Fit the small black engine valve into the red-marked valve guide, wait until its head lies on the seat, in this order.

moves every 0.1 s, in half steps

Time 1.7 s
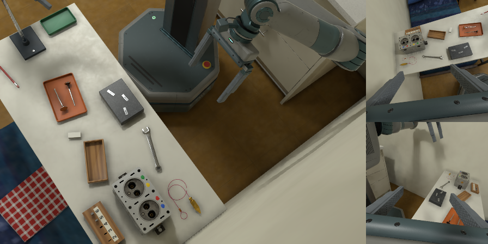C570 R434761444578541453448500414128e385786542 L542743363465586464445512583128e642722385

R499498503 L499498503500500500496
R501498513 L489502502499502498500
R506498532 L475510502500508496492
R513496561 L446524501498516489500
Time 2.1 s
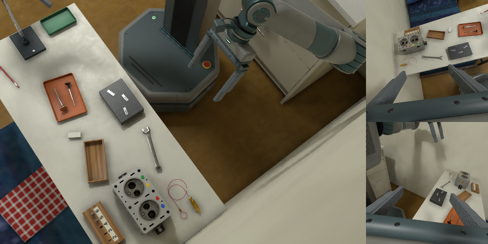C570 R434761445578541453448500414128e385786544 L541744363465587464446513584116e641723383

R519494592 L417538501496522483489
R522494615 L394548502496530479500
R524494625 L379552504495534477489
R523494614 L377554508494536475500e327536402
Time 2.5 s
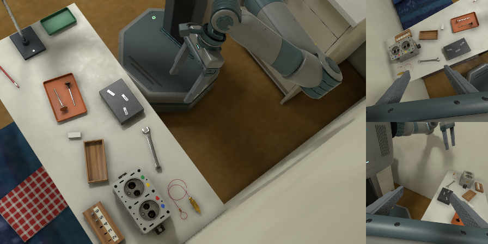C570 R438760465578541452448500415128e387785561 L522753363470590469465520592094e620729366

R521496591 L373556510494538475490e332520420
R514496558e513494549 L376556514494538473500e343502437
R507498529e509498525 L378556514494540473489e353484452
Re503500505 L382554516494540473500e357478463
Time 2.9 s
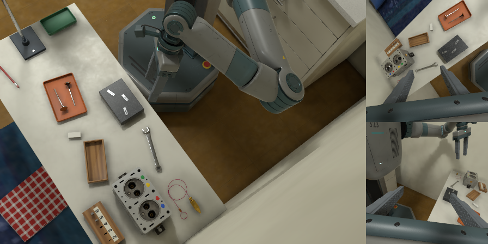C570 R440760474578541452448500415128e390783574 L501763365478594472490526596073e592730354

L384554520494540475489e362472475
L388554522494538475500e362476482
L392554524494538475489e363470491
R504498502 L397554528495540474500e363482498
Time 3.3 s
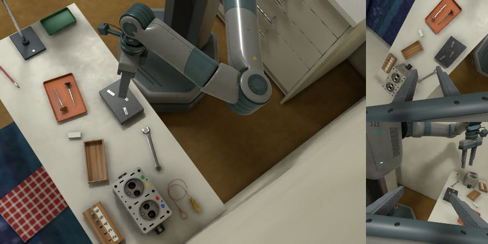C570 R440760474578541453448500414128e390783574 L484771368486595473513529595051e568726350

L399556532495540474489e363490505
L403556534496540476500e367498512
L404558536495540477489e365502520
L409560540495540477500e370492527
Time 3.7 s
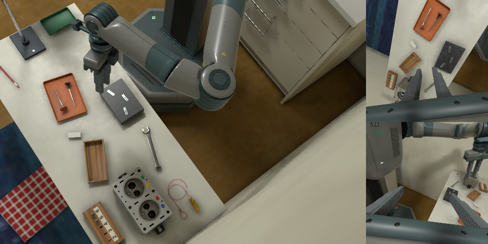C570 R440760474578541453448500414128e390783574 L465782374496596473542527587029e545724352

L413562542494540475490e371490533
L417564544495540474500e371498540
L419566548495540474500e373516546
L423570550495540474500e379526552
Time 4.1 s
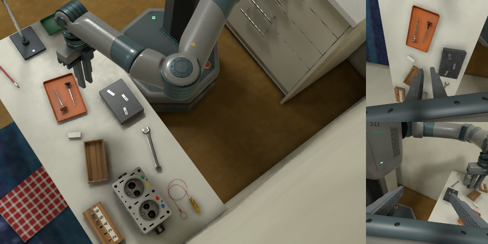C570 R440760474578540453448500414128e390783574 L450794381505595470565520573019e523724358

Re497504495 L427572552494538475500
L429576555494538475500
L431576559495540474500
L437582562496540476500
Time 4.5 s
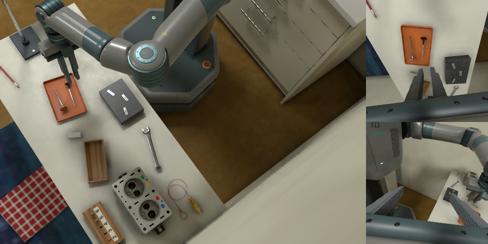C570 R440760474578541453448500414128e390783574 L437807391512593465582510556019e503729368

L442582561495538477500
L454572554495532482500
L466558543496524486500
R503498501 L480536527499516491500
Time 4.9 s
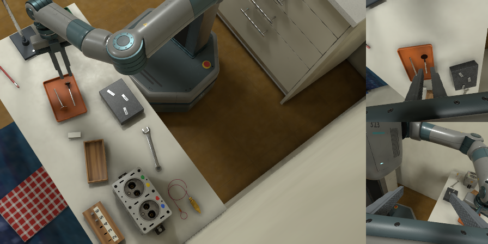C570 R440760474578540453448500414128e390783574 L429819399517590460592501540019e488736380

hold
hold
hold
hold
hold
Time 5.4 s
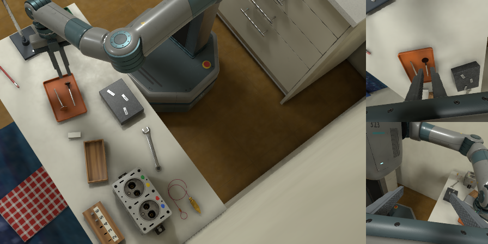C570 R440760474578540453448500414128e390783574 L428821400516590460593500538019e486737383

L503498501
R506496501 L506498501
hold
hold
L503496501
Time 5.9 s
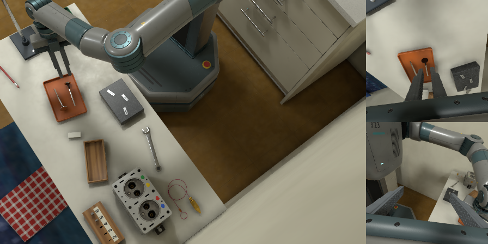C570 R440760475578540453448500414128e390783574 L429821401516590460593500538019e487737382

hold
hold
L502500499
L505512492
L506528484
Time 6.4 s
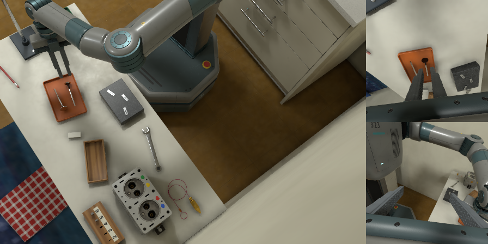C570 R440760475578540453448500414128e390783574 L429821400516590460593500538019e487737382

L509546473498502501500
L509556466
L510558467
L510552472500502500500
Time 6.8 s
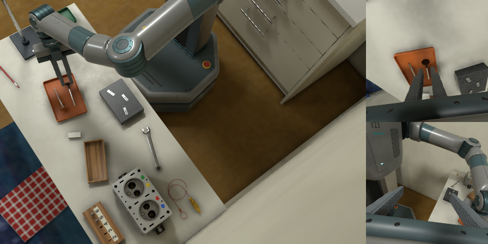C570 R440760475578540453448500414128e390783574 L430830395516590459593500537019e489742381

L509540480
L507528486
L506518491
hold
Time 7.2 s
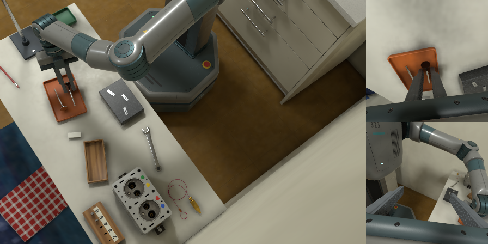C570 R440760475578540453448500414128e390783574 L431836392516590460593500536019e490746380

hold
hold
L501496502501500502481
hold
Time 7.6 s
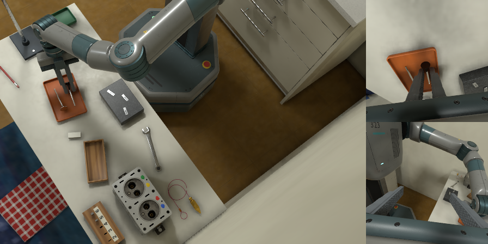C570 R440760475578540453448500414128e390783574 L431836392516590460593500536017e490746380

hold
hold
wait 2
L506482494499498503500
L512464485500496504500
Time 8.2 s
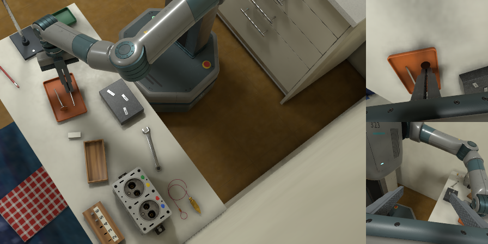C570 R440760475578540453448500414128e390783574 L431836392515590460593500537004e490746380

L522442464503488512500
L535430444507482519500
L543426427510474527500
L548430416511472531500
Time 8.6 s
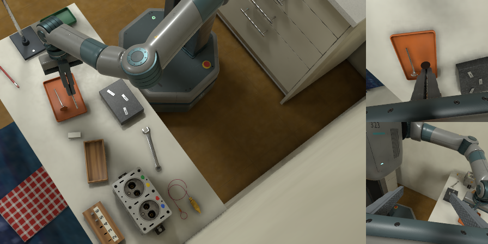C570 R440760475578540453448500414128e390783574 L435825384510593464589508545004e501739370

L550438415512470533500
L548444416513470535500
L550450418513470535500
L550452418511468536500
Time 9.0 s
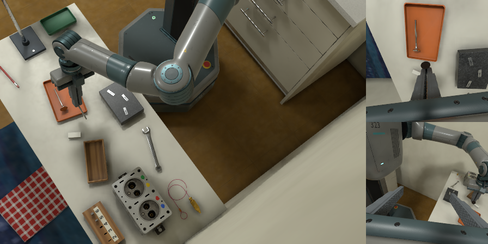C570 R440760475578540453448500414128e390783574 L443816370496596471577521561004e523735358

L550456418510468534500
L550458418510468534500
L551458417513470535500
L551460417513470535500
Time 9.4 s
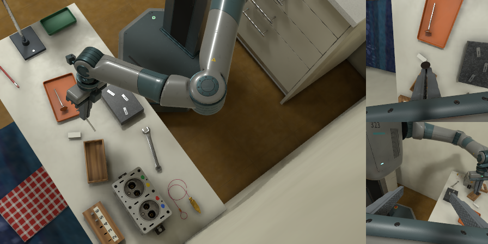C570 R440760475578540453448500414128e390783574 L451808356482595475559531575004e545734352

L554460418513470535500
L555462419511470536500
L557464418511470536500
L558466417511470536500
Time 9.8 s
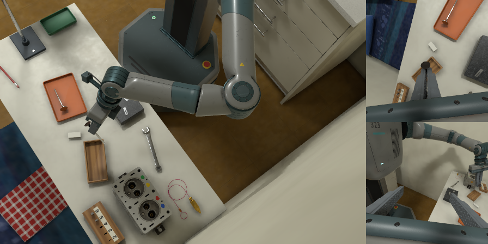C570 R440760474578540453448500414128e390783574 L460802342467592478537535586004e567735350

L558468417510468534500
L560468419510468534500
L560470419510468534500
L562474419511470536500e599504524
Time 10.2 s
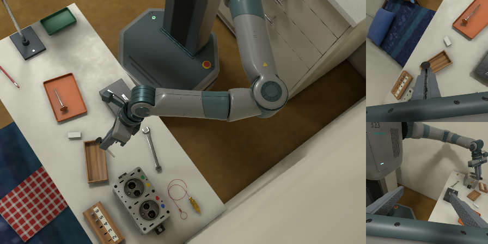C570 R440759474578540453448500414128e390783574 L470797328453585476514534593004e586737353

L562476419511470536500e593498526
L565478420511470536500
L565480420511470536500
L567484419511468536500
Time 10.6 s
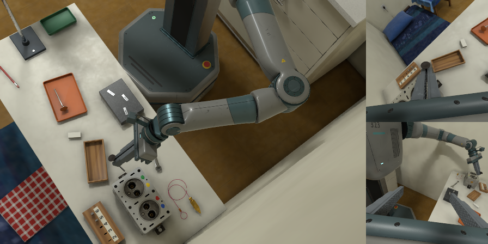C570 R440759474578541453448500414128e390783574 L481793314441576472490528596004e602737357

L568488421511468536500
L568490421510468534500
L569494422510470534500
L567498423510470534500
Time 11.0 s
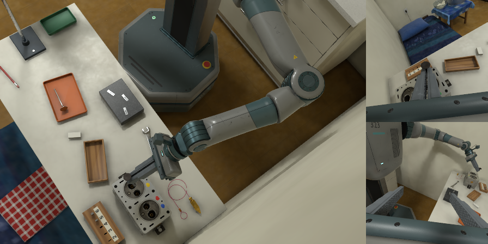C570 R440759474578541453448500414128e390783574 L492792300432565465468517593004e613738363

L567504426510470534500
L563504431509472532500
L552504445507476526500
L537502462505484518500
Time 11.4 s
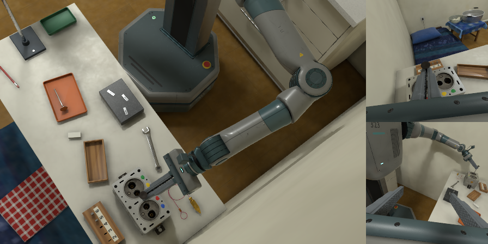C570 R440759474578541453448500414128e390783574 L502793288427554458451503587004e619739366

L522502479504490509500
hold
hold
hold
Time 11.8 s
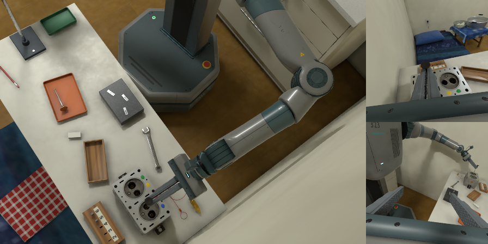C570 R440759474578541453448500414128e390783574 L505794285427552455448500585004e620739367

hold
hold
L499496503
L499496506
L497496507
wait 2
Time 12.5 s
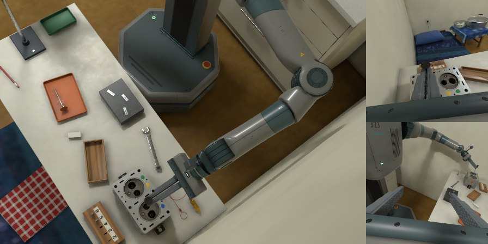C570 R440759474578541453448500414128e390783574 L505794286427552455448500585004e620739367

hold
L497508499498500501500
L495520496
L495536496
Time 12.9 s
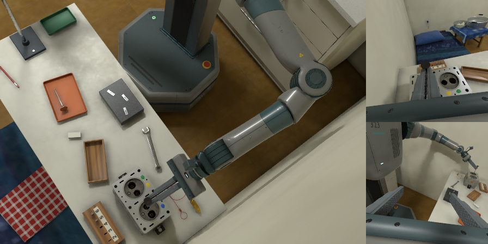C570 R440759474578541453448500414128e390783574 L504796285427551455448500585004e619740366

L496542498
L498544501
L501536502e486510493
L501522502e488500493
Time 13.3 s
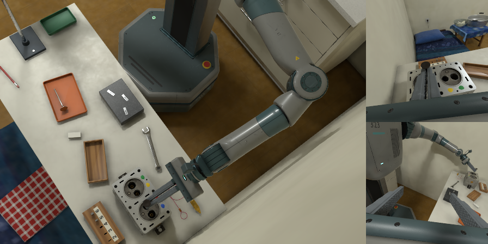C570 R440759474578541453448500414128e390783574 L504803285427551455448500585004e617742366

Le492500495
hold
hold
hold
L502500503
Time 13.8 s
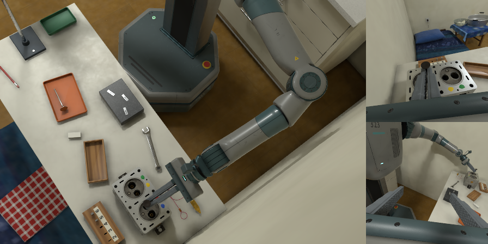C570 R440759474578541453448500414128e390783574 L504804285427551455448500585004e617742365

L502502503
L502504503
L499506503
L499506503
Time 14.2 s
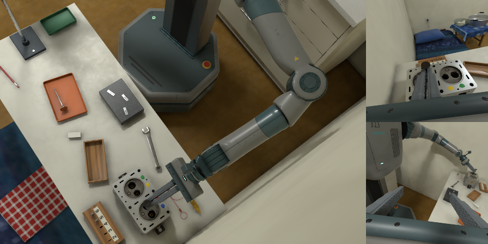C570 R440759474578541453448500414128e390783574 L504805285427551455448500585004e617743365

L499506503
L499506503
hold
hold
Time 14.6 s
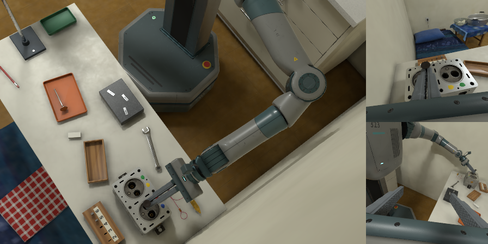C570 R440759474578541453448500414128e390783574 L504806285427552455448500585004e616743365

hold
L501502502
L501508502
L501512502
L501512502
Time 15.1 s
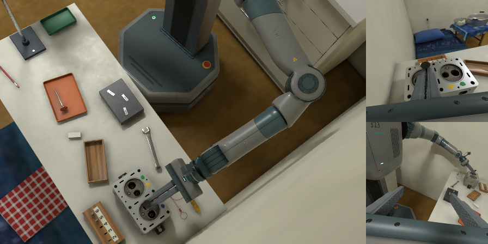C570 R440759474578541453448500414128e390783574 L504808285427551455448500585004e616744365

L499508503
hold
hold
hold
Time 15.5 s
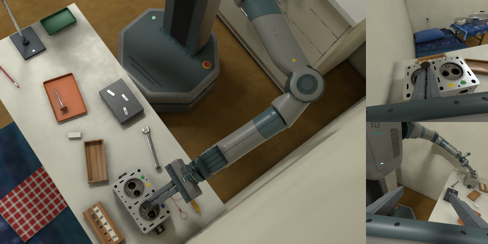C570 R440759474578541453448500414128e390783574 L504809285427551455448500585004e616744365

hold
L501496502500500500536
hold
hold
hold
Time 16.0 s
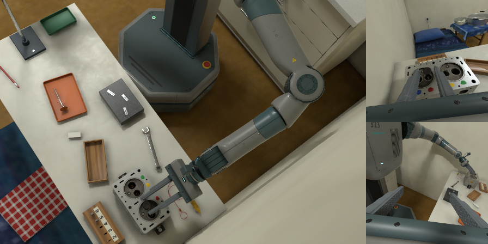C570 R440759474578541453448500414128e390783574 L504809285427552455448500585040e616744365

L504490507
L512474511
L525450520
L541422526
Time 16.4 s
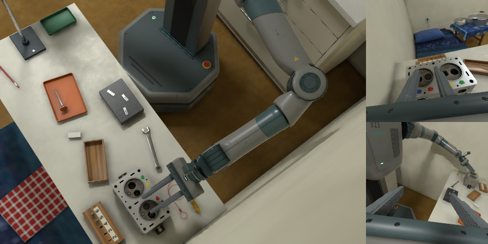C570 R440760474578541453448500414128e390783574 L506806286427552455448500585040e618742366

L551402534
L555392538
L549400535
L539422527
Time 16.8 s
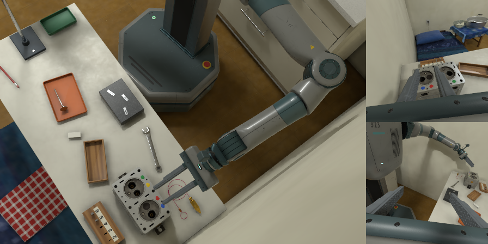C570 R441759474578541453448500414128e390783574 L515789291427551455447500585040e629735373

L525450520
L512474511
hold
hold
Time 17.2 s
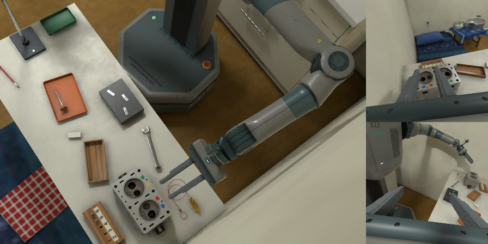C570 R440759474578541453448500414128e390783574 L518783293427552455448500585040e633732376

hold
hold
hold
hold
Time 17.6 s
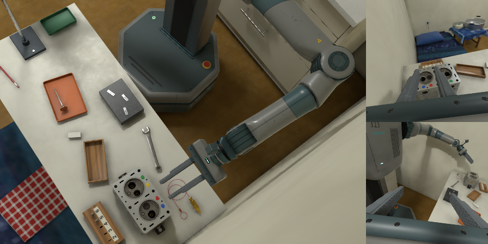C570 R440759474578541453448500414128e390783574 L518783293427552455448500585040e633732376

hold
hold
hold
hold
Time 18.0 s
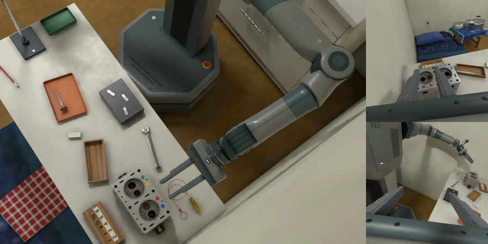C570 R440759474578541453448500414128e390783574 L518783293427552455448500585040e633732376

hold
hold
hold
hold
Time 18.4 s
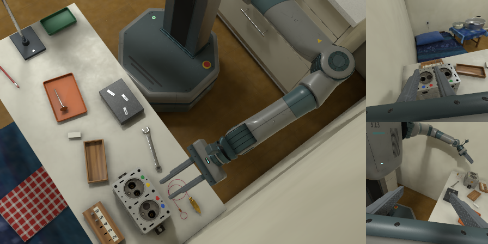C570 R440759474578541453448500414128e390783574 L518783293427552455448500585040e633732376

hold
hold
hold
hold
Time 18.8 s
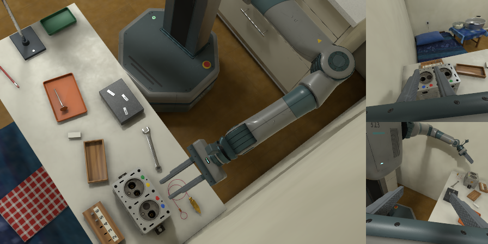C570 R440759474578541453448500414128e390783574 L518783293427552455448500585040e633732376

done
